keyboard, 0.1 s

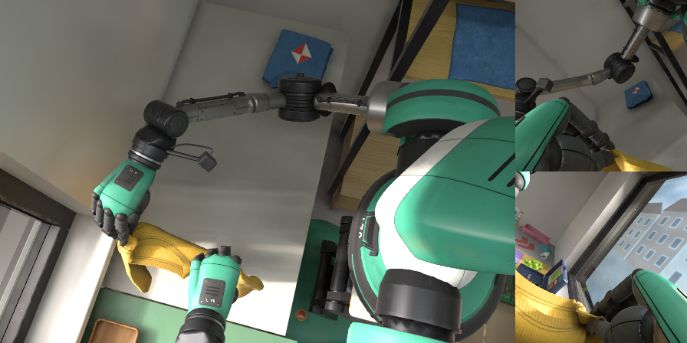R -239 750 144, -27 82 -51, -40 -58 -71, 0, tips 19 42 124, 22 57 127, 4 46 125, -13 47 122, -28 49 109. L -45 753 87, 5 94 34, -15 34 -93, 0, tips 16 -41 124, 22 -52 126, 4 -48 125, -12 -47 122, -28 -49 109. Base. Camera 1199, 0 94 33, 100 0 0

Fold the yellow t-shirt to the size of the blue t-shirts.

R> d2 f8 L> d2 f9
